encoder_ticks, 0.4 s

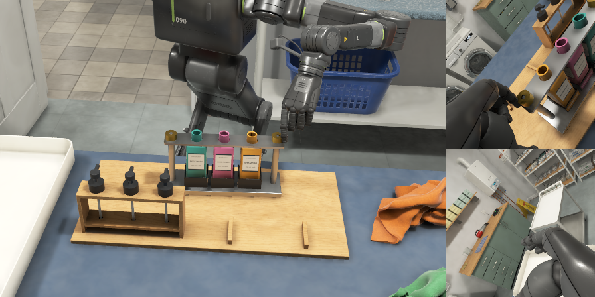R joints 118 49 -67 118 -128 93 -25, 495 -185 537, 83 53 -18, 50 -85 -17, 96, tips 15 -12 123, 21 106 124, 4 106 125, -13 107 122, -28 104 102. L joints 132 96 -119 123 77 -68 28, 389 410 170, 0 0 -100, -100 4 0, 44, tips 15 -6 124, 14 -85 125, 6 -44 74, -10 -40 66, -22 -39 60. Torso joints 294. Base. Camera 1506 694 933, -75 -31 -59, -40 92 3
3389,2611,1284,3389,594,3109,1766,96,15,-12,123,21,106,124,4,106,125,-13,107,122,-28,104,102,3552,3135,695,3443,2919,1275,2363,44,15,-6,124,14,-85,125,6,-44,74,-10,-40,66,-22,-39,60,294,0,0,2048

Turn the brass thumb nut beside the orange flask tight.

3389,2611,1284,3389,595,3109,1765,96,15,-12,123,21,106,124,4,106,125,-13,107,122,-28,104,102,3539,3108,697,3479,2900,1277,2427,48,15,-6,124,16,-93,125,6,-44,74,-10,-40,66,-21,-39,60,294,0,0,2047
